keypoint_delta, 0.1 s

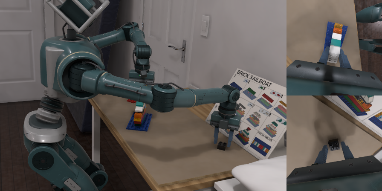R 354 610 1216, 0 100 2, 91 0 -42, 44. L 15 508 1427, 0 100 0, -99 0 15, 31. Base. Camera 650, 2 33 94, 100 -5 0

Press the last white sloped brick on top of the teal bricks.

R500512500504500498496500502 L501500500508500500488500503
